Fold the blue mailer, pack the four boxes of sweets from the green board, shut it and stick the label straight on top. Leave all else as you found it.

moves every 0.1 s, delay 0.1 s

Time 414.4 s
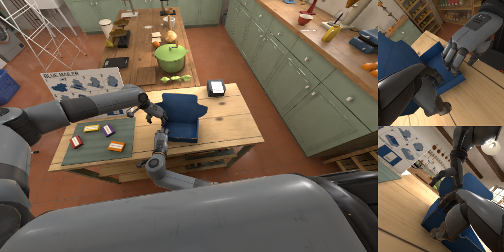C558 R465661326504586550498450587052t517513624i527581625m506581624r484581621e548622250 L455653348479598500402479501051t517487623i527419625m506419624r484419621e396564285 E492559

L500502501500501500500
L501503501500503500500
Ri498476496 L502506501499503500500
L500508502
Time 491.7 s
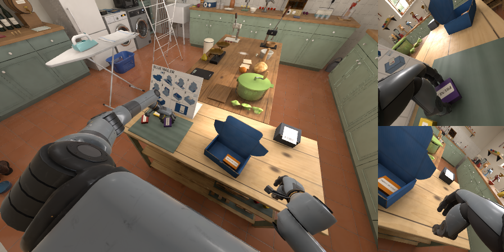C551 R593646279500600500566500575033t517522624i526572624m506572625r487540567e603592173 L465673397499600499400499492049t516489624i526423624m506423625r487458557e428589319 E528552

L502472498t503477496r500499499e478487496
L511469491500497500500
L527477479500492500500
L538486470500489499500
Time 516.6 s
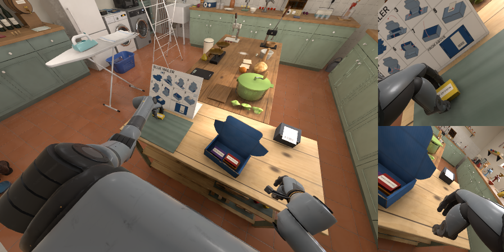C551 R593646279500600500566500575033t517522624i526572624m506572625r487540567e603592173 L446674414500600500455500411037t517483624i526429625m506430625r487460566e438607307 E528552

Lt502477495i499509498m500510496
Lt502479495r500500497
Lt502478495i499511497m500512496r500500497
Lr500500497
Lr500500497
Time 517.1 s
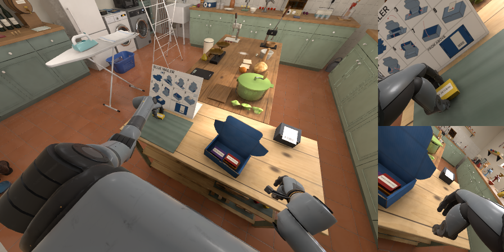C551 R593646279500600500566500575033t517522624i526572624m506572625r487540567e603592173 L446674414500600500455500411034t517481624i526430624m506430625r487460561e438607307 E528552

L500496500
L500491500r500499497
L502479499
L506469495
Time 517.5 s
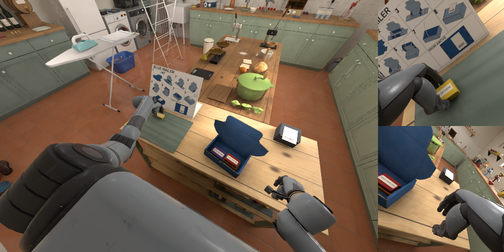C551 R593646279500600500566500575033t517522624i526572624m506572625r487540567e603592173 L447669414500600500455500411034t517481624i526430624m506430625r487459558e437607306 E528552

L520473484500502500500r500499499
L534483473500503500500
L542491467500503500500
L545494465499503499500
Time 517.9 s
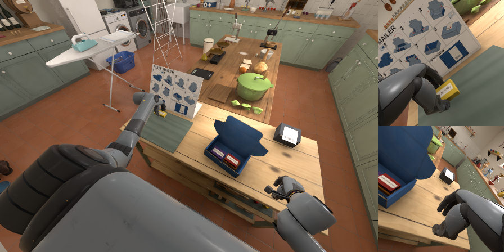C551 R593646279500600500566500575033t517522624i526572624m506572625r487540567e603592173 L459661404499600501452501412034t517481624i526430624m506430625r487458557e436614295 E528552

L544495465499504499500
L544495465499504500500
L543495466499503500500
L544494466500503500500
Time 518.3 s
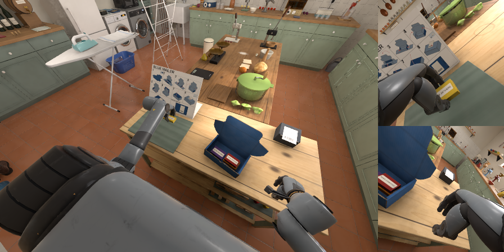C551 R593646279500600500566500575033t517522624i526572624m506572625r487540567e603592173 L475658391500600501448500415034t517481624i526430624m506430625r487458557e440620284 E528552

L544494465500504500500
L543494466499504500500e516508480
L543495465499503500500e509505484
L543494466500503500500e501502488
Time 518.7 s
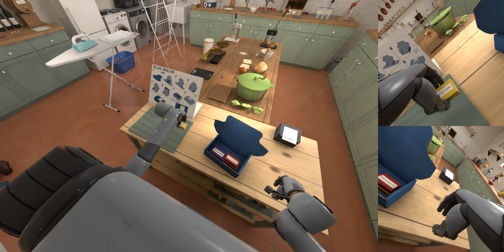C551 R593646279500600500566500575033t517522624i526572624m506572625r487540567e603592173 L494656376500600501444500417034t517481624i526430624m506430625r487458557e445623275 E528552

L542495466500504500500e502502489
L543495466499504499500e500501495
L543496465499503499500e503501496
L543496466500503500500e504501498
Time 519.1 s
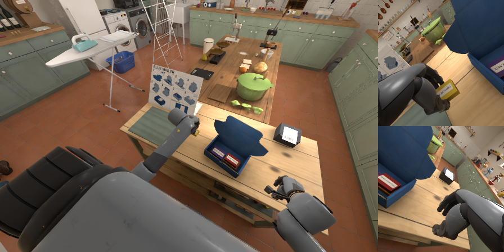C551 R593646279500600500566500575033t517522624i526572624m506572625r487540567e603592173 L513654360500600500440500420034t517481624i526430624m506430625r487458557e445623272 E528552

L543497466500503500500e505500501
L543497465500503500500e504499506
L543498465499504500500e507500507
L542499467499504500500e510500511
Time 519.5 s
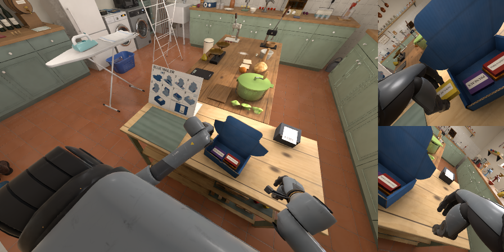C551 R593646279500600500566500575033t517522624i526572624m506572625r487540567e603592173 L532652345500600501437500423034t517481624i526430624m506430625r487458557e448624274 E528552

L537507477e509499513
L531514486500502499500e511499510
L517511495
hold
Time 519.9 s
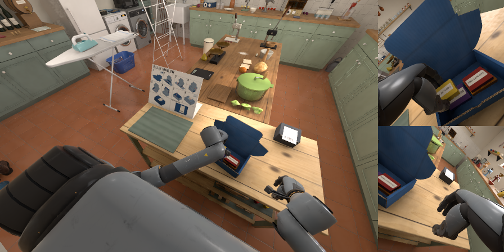C551 R593646279500600500566500575033t517522624i526572624m506572625r487540567e602592173 L546656336500600500434500425034t517481624i526430624m506430625r487458557e452623277 E528552

L499499500500500500500
hold
L500500500
L501502500
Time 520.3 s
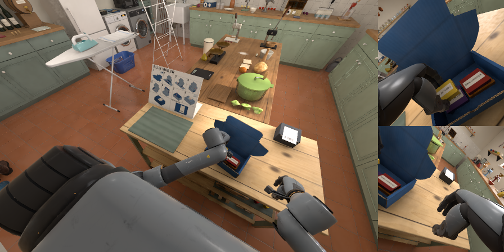C551 R593646279500600500566500575033t517522624i526572624m506572625r487540567e603592173 L547656336500600500434500425034t517481624i526430624m506430625r487458557e452623277 E528552

L503512502
L504523503
L503528503e498498505
L501527501e496498505
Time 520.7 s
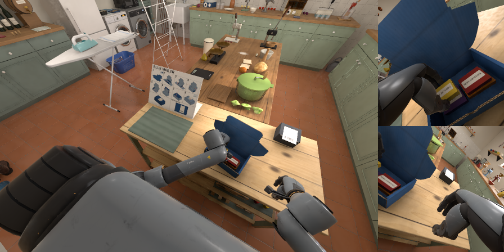C551 R593646279500600500566500575033t517522624i526572624m506572625r487540567e603592173 L548664337500600500434500425034t517481624i526430624m506430625r487458557e452623278 E528552

L499521501
L500512499
L500504499
hold
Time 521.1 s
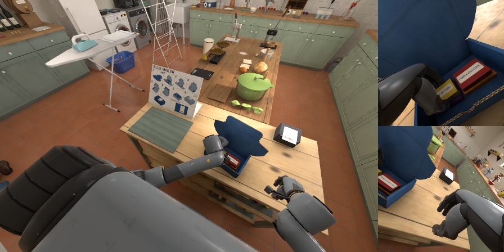C551 R593646279500600500566500575033t517522624i526572624m506572625r487540567e603592173 L548671337500600500434500425034t517481624i526430624m506430625r487458557e452623278 E528552

hold
Lt501483497i499508499m500509498r500499500
L500500500t500494499i500503499m500503499r500499500
L500499500t500501500i500499500m500499500r500501500
Lt500501500i500499500r500501500
L500498500t500501500i500498500m500498500
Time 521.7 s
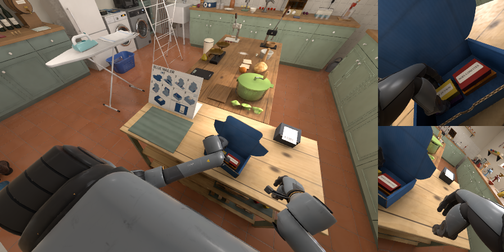C551 R593646279500600500566500575033t517522624i526572624m506572625r487540567e603592173 L548670337500600500434500425038t516483624i526428625m506429625r487458557e452623278 E528552

L500496500t500502500i500498500m500498500
L500490500t500505500i501494500m500493500r500500502
L500483500t500506500i501492500m500491500r500501505
L500478499t500503500r500501505
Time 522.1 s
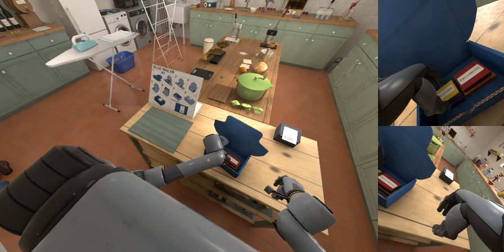C551 R593646279500600500566500575033t517522624i526572624m506572625r487540567e603592173 L548665337500600500434500425051t516488624i526421625m506420625r487459560e452623279 E528552

L499477499r500501506
L499486500r500501505
hold
L500500500r500500502
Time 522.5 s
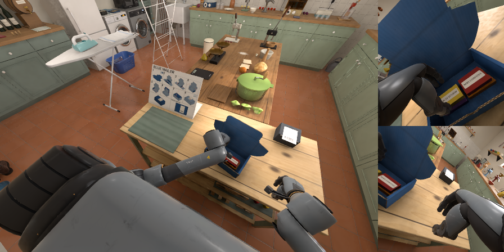C551 R593646279500600500566500575033t517522624i526572624m506572625r487540567e603592173 L548660337500600500434500425053t516488624i527419625m506418625r487460566e452623279 E528552

Lt501499500
R502501503501500501500 L499497499t501497500i500503500m500503500
R513508517504500505500 L492484495498500498500t500495500i500505500m500506500
R524514533508500509500 L484473493496500496500t500495500
R528513539511500512500 L482476503493500492500t500496500i500505500m500506500
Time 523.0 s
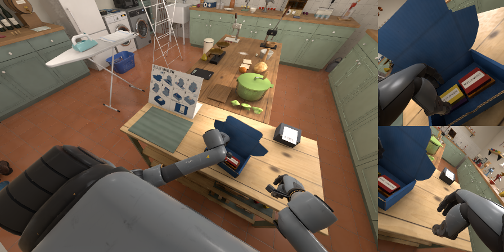C551 R598649287493600506566501575033t517522624i526572624m506572625r487540567e603594176 L545654335503600498434500425044t517484624i526423625m506424625r487460566e448623278 E528552

R526509538513500513500 L483482516490500489500t500496500i500505500m500505500
R522503534514501514500 L481484524488500487500t500496500
R516497527513501514500e504500508 L479483525488500487500t500499500i500501500
R510491520513500514500e505496503 L477481526488500487500t500494499i500503500m500503499r500500499
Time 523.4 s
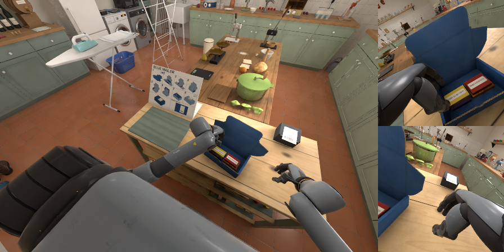C551 R607651301473593523566501575033t517522624i526572624m506572625r487540567e604596181 L537646343521596482434500425035t517480624i526428625m506428625r487460566e442621279 E528552

R505486515514500514500e503496498 L477480527488500487500t500498500i500501500m500500499r500500501
R502482511514501514500 L478481528488500486500m500499500
R499481508513501514500 L480482529489500486500i500499500r500500501
R497479506513500515500 L484484530488499487500
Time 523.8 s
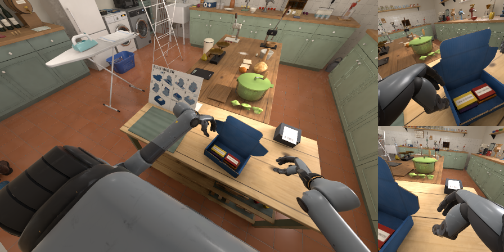C551 R607643307454579541566500575033t517522624i526572624m506572625r487540567e606594180 L528638354539585465433500425033t517478624i526429625m506428625r487460567e438619286 E528552

R496478505513500514500 L489487531488499487500
R496478505513500514500 L494491532488500487500
R496480505512500514500 L500493534488500487500
R498488504507500508500 L509498534489500487500
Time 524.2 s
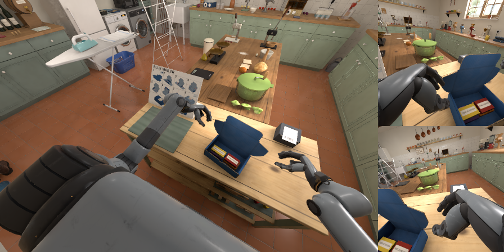C551 R605634310441561553566499575033t517522624i526572624m506572625r487540567e608589178 L526633366552571453433499425033t517478624i526428625m506428625r487460567e443615296 E528552

R500496502 L514502532490499488500
L510502520493499492500
L504500506
hold
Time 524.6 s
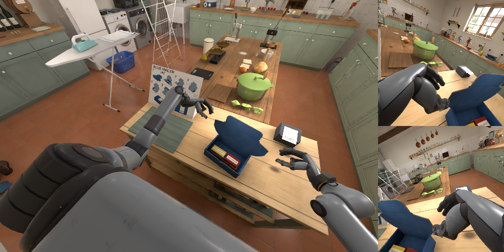C551 R605632310438556555566500575033t517522624i526572624m506572625r487540567e608589177 L530633376562556444433499426033t517478624i526428625m506428625r487460567e449612303 E528552

hold
hold
hold
R500501501 L501501501
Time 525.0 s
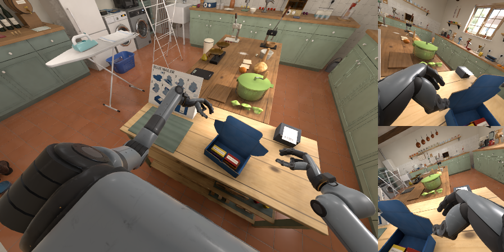C551 R605632310438556555566499575033t517522624i526572624m506572625r487540567e608589178 L530632376562556445434500425033t517478624i526428625m506428625r487460567e449612303 E528552

hold
L500500500
hold
hold
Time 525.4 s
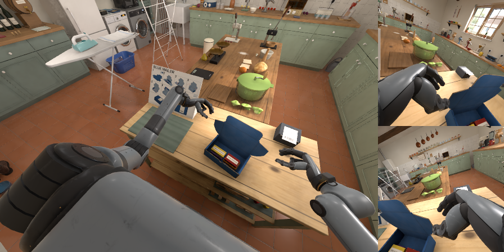C551 R605632311438556555566500575033t517522624i526572624m506572625r487540567e608589178 L531633377562556445434500425033t517478624i526428625m506428625r487460567e449612303 E528552

E498500
E482500
E453500
E422500
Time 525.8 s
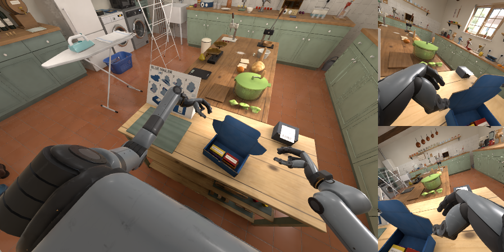C551 R595632321433556548558500582033t517522624i526572624m506572625r487540567e613589190 L514633379567556452442500418033t517478624i526428625m506428625r487460567e442612297 E521552

E405500
E410500
R500500500500500501500 E436500
hold
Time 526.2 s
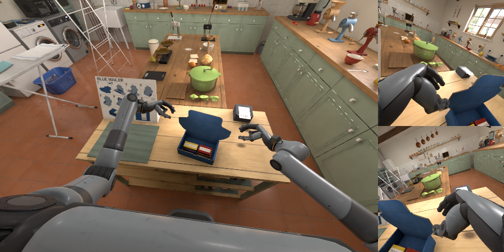C551 R561632347420556523528500596033t517522624i526572624m506572625r487540567e621589228 L465633375579556477472500404033t517478624i526428625m506428625r487460567e423612274 E502552

hold
hold
hold
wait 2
R490504502t500501500m500499500 L509505497t500498500i500501500m500501500
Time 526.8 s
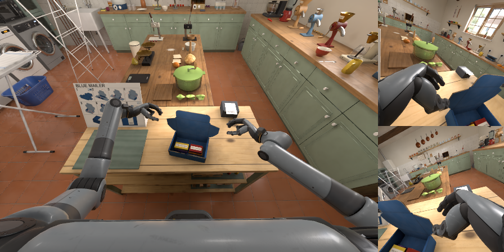C551 R555632350419556519523500597033t517522624i526572624m506572625r487540567e621589234 L458633373580556481477500403033t517478624i526428625m506428625r487460567e421612270 E499552

R480509504t500505500i500496500m500495500 L519509494t500494500i500505500m500505500
R476511505 L523511493
R476511505t500505500i500496500m500495500 L523511494t500495500i500505500m500505500
R476511506t500504500i500496500m500495500 L523511494t500496500i500505500m500505500
